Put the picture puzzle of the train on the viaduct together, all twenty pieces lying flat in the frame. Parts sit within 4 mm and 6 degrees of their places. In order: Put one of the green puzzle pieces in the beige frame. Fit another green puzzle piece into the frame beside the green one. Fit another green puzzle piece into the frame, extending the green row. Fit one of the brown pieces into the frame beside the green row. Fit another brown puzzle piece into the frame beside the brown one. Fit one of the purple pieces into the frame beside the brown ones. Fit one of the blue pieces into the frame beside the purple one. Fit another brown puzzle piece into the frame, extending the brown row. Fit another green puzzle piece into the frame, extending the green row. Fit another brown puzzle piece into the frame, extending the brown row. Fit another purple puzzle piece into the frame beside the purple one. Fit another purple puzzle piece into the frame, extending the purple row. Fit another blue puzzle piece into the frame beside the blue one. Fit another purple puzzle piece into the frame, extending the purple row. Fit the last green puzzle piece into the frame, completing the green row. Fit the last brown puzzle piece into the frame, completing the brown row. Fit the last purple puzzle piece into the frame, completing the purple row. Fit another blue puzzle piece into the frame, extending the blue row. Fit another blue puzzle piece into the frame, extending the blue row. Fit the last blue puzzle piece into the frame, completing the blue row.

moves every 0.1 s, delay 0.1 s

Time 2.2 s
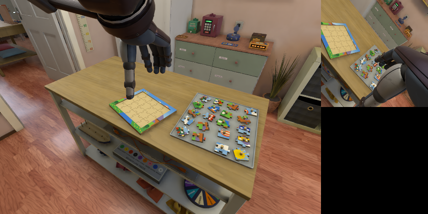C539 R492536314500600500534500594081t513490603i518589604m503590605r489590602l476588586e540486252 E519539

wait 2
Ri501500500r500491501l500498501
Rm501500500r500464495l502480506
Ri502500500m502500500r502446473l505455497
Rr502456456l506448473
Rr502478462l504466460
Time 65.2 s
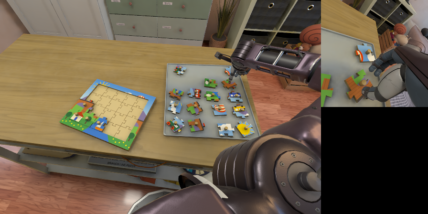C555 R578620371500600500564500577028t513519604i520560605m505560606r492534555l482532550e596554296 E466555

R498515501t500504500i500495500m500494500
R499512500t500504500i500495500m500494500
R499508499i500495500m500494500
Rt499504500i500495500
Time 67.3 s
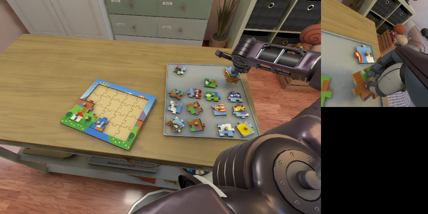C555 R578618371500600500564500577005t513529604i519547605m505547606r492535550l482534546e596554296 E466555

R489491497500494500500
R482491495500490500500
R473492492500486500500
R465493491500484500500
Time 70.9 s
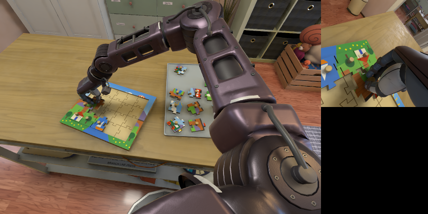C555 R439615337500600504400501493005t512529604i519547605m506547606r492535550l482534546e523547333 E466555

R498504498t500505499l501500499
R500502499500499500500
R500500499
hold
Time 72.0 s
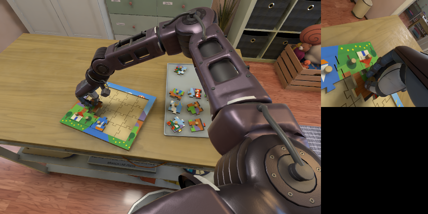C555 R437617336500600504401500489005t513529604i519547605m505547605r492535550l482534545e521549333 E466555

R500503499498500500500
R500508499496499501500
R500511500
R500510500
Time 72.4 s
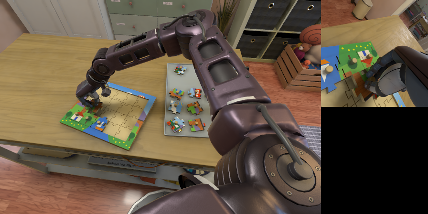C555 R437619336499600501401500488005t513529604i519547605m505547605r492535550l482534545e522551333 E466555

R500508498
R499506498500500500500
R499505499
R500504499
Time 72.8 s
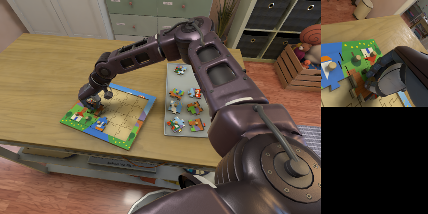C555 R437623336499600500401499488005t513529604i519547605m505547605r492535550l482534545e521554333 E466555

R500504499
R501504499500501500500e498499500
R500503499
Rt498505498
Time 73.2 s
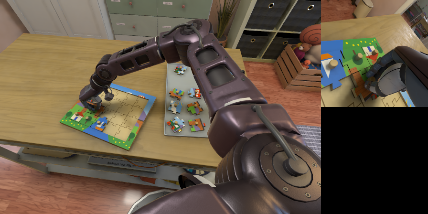C555 R437625336499600500401499488005t513529604i519547605m505547605r492535550l482534545e521555333 E466555

hold
hold
R500498499t500502500m500498499
Rt501500500i500501500m500499500
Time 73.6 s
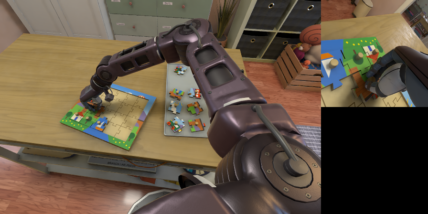C555 R437625336499600500401499489005t512529604i519547605m505547605r492535550l482534545e521555333 E466555

R500497499t501498500i500502500m500502500
R500496498t500496500i500505500m500505500
R500493498t500490500i500511500m500512499r500500501l500500501
R500489499i500512500m500513499r500500502
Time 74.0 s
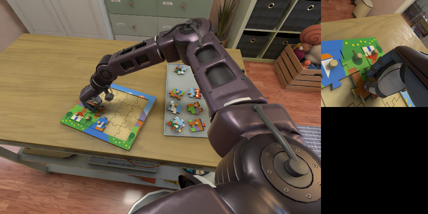C555 R437624336499600500401499489009t513527604i519549605m505549606r492535550l482534545e521554333 E466555

R503483501500504500500m500509500
R507478504500508500500l500500501
R518478511500513500500r500500502l500500501
R529482518500517500500l500500501
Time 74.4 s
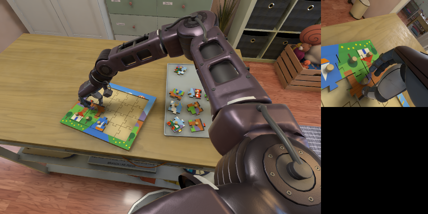C555 R439618337499600500400499494030t513518604i519560605m505561605r492535551l482534546e523550333 E466555

R537488524500519500500l500500501e535481499
R540493526500520499500r500500502l500500501e534487498
R540496527500521499500l500500501e534495497
R540498527500521499500l500500501e534500496
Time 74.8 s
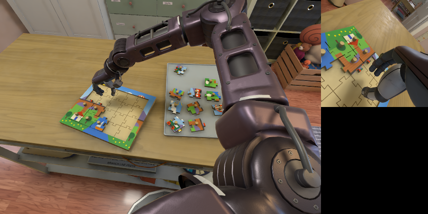C555 R452613346499600500402499519031t513518604i519561605m505561605r492535553l482534547e536543333 E466555

R541500526500521500500r500499502l500499503e535502494
R541500527500521500500e532501493
R542500527500521500500
R541499527500521499500
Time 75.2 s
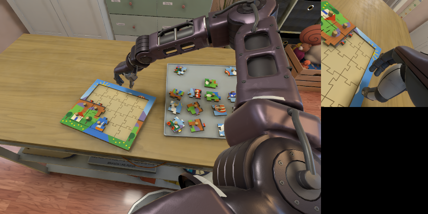C555 R471613358499600500413499550031t513518604i519561605m505561605r492534556l482533550e553543330 E466555

R541499527500521499500
R540499527500521499500
R540499527500521500500
R541500527500522500500e518502492
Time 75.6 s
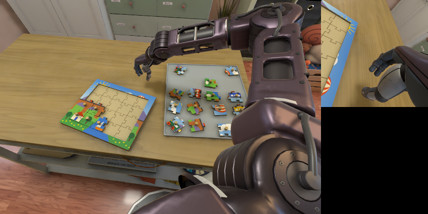C555 R486613368500600500429500571031t513518604i519561605m505561605r492534556l482533550e560545327 E466555

R541500527500521500500e516500492
R541499527501521499500e512501494
R541500528501521499500e511502494
R540501527500521499500
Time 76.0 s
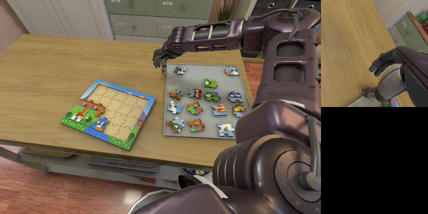C555 R505613381500600500457500590031t513518604i519561605m505561605r492534556l482533550e568546323 E466555

R539503526500520500500
R536505524500519500500
R530509520501516500500
R521511514501513499500
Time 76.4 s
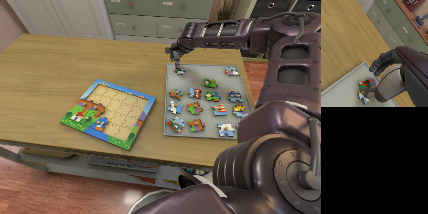C555 R521614391499600500483500599031t513518604i519561605m505561605r492534556l482533550e569548323 E466555

R511511507500509499500
R505509503500506500500
hold
hold
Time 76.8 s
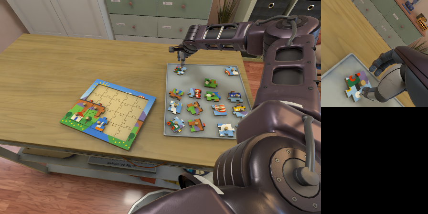C555 R525619394500600500494500600031t513518604i519561605m505561605r492534556l482533550e568549323 E466555

hold
R499505499t500505500i500496500m500495500
R499510499
R499514499i500496500m500495500
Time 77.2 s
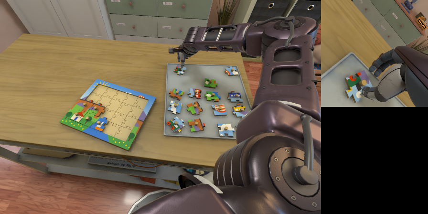C555 R525620394500600500494500600027t513520604i519559605m505559605r492534556l482533550e568549324 E466555

R500515499t500504500i500496500m500495500
R500513499t500504500i500496500m500495500
R500508498i500496500m500495500
R499503499t500504500i500495500m500495500
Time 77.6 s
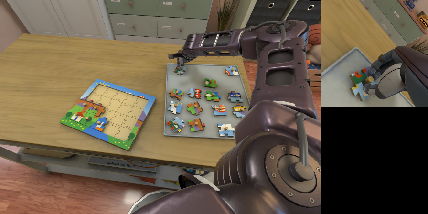C555 R525626394500600500495500600016t513525604i519554605m505552605r492534556l482533550e566552324 E466555

Rt500504500i500495500m501495500
Rt500504500i500495500
Rt500504500
Rt500504499i500499499m500498499r500500499l501500499
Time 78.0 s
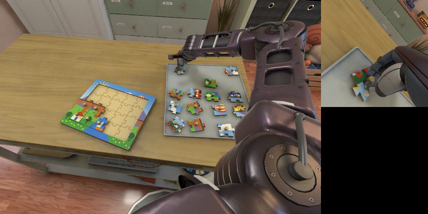C555 R525626395499600500495500600007t513528605i520549605m506548606r492534556l482533550e566552325 E466555

Rt500505498i500499499m499497498r500500497l501500498
R500497499t500507498i500497499m499495498e500495500
R500492499t500506498l500500498
R499484499r500500497l500500498
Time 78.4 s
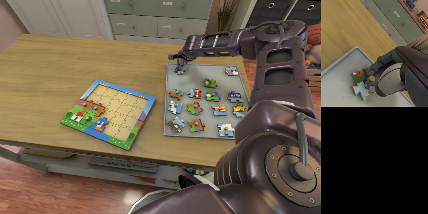C555 R525626394499600500494500600005t513530604i520548605m505546605r492533553l483533548e566551324 E466555

R500481498i499497499m500497499l500500498
R499480499
R500483499
R499489499r499501499l500501499
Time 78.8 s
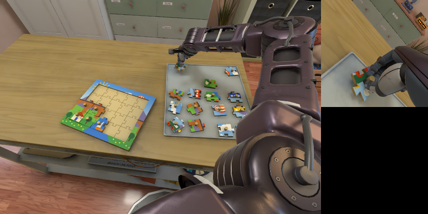C555 R525619394500600500494500600005t513530604i520548605m505546605r492533551l482533546e567549324 E466555

hold
R499499499
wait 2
R498496498500499500500
R496493497500497500500
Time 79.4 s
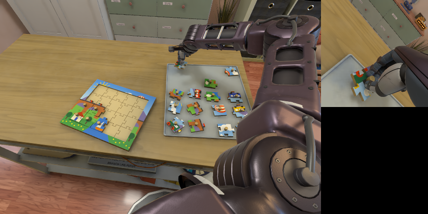C555 R525618394500600500495500600005t513530604i520548605m505546605r491534550l482534546e568549323 E466555

R489491494500493500500
R482491491500490500500
R473492487500486500500
R466493483500483500500
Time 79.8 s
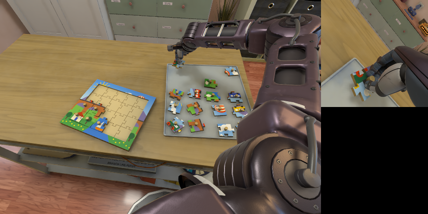C555 R520615392499600500484500599005t513530604i520548605m505546605r491534550l482534546e568547323 E466555

R460495481500480500500e490495505
R457497480500479500500
R456499479500479500500
R456499479500479501500
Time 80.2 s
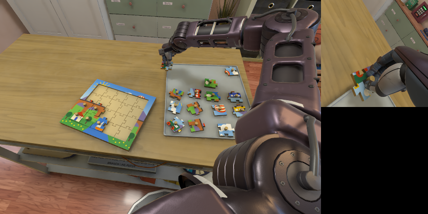C555 R506613386500600500461500592005t513530604i520548605m505546605r491534550l482534546e565546325 E466555

R457499480500479501500
R457500479500479501500e480498508
R457500479500479500500e477495508
R457499479500479500500
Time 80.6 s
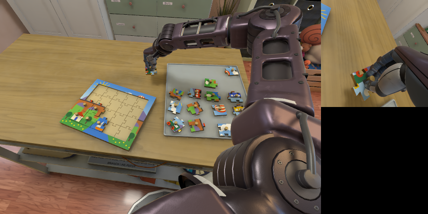C555 R489613378499600500436500577005t513530604i520548605m505546605r491534550l482534546e558545328 E466555

R457499479500479500500
R457499479500479501500
R457500480500479501500
R458499480500479501500
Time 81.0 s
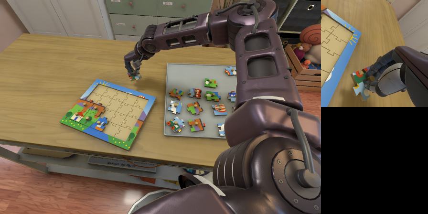C555 R471613370499600500416500554005t513530604i520548605m505546605r491534550l482534546e547545331 E466555

R458499479500479500500
R457499479500479500500
R457500479500479500500e465511502
R457501479500479500500e462513500
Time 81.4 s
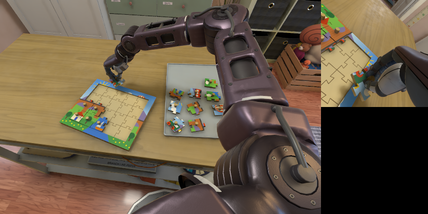C555 R454613363499600499404500528005t513530604i520548605m505546605r491534550l482534546e535548333 E466555

R459502480500479501500e462514498
R462504482500481501500
R470506485500484501500
R477509487500487500500
